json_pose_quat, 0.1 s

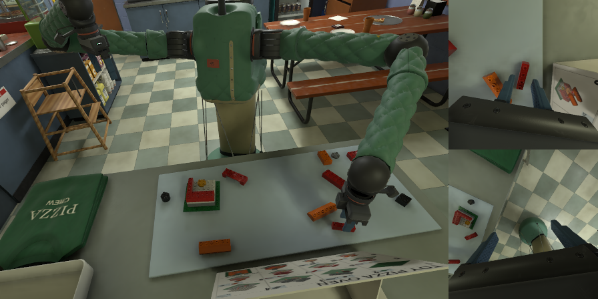R 577 -322 386, 0 0 -100, -52 -85 0, 110. L 845 506 52, 0 0 -100, 100 -1 0, 34. Base. Camera 1290 279 715, -72 -20 -66, -20 98 -8
{"right": {"position": [0.577, -0.322, 0.386], "rotation": [0.002, -0.962, 0.272, 0.000], "gripper": 0.110}, "left": {"position": [0.845, 0.506, 0.052], "rotation": [0.000, -0.710, -0.705, -0.001], "gripper": 0.034}, "base": [0.000, 0.000, 0.000]}

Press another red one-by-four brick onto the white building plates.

{"right": {"position": [0.576, -0.322, 0.386]}, "left": {"position": [0.844, 0.506, 0.047]}}
